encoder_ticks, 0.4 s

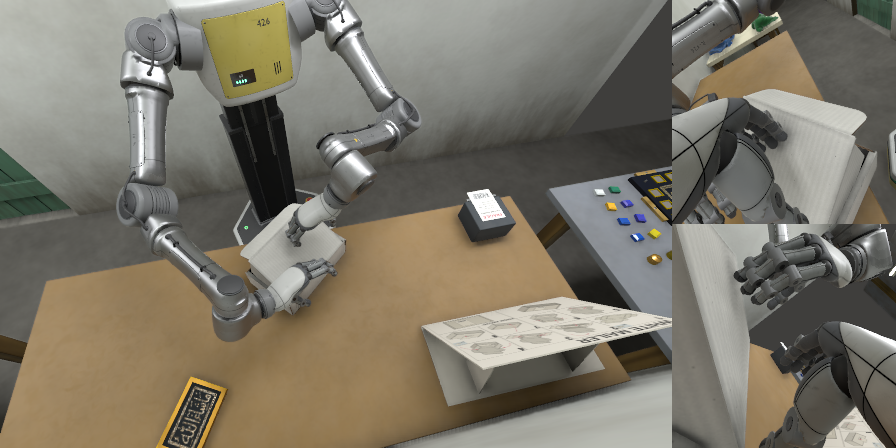R joints 47 33 -31 65 119 -77 -97, 686 -110 104, 11 58 -80, -32 79 53, 87, tips 10 -1 134, 25 103 136, 7 103 135, -11 104 131. L joints 53 22 -44 100 77 -86 -21, 559 -50 157, -10 8 -99, 12 99 7, 87, tips 10 0 134, 25 -103 135, 7 -103 136, -12 -103 131. Torso joints 831. Base. Camera 994 -220 877, -48 27 -83, 48 88 0
2584,2428,1694,2782,3400,1175,946,87,10,-1,134,25,103,136,7,103,135,-11,104,131,2656,2293,1542,3191,2924,1072,1804,87,10,0,134,25,-103,135,7,-103,136,-12,-103,131,831,0,0,2048

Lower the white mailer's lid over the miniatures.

2584,2427,1694,2782,3400,1174,946,87,10,-1,134,25,103,136,6,103,135,-11,104,131,2657,2293,1540,3191,2922,1072,1802,87,10,0,134,25,-103,135,7,-102,136,-12,-103,131,831,0,0,2048
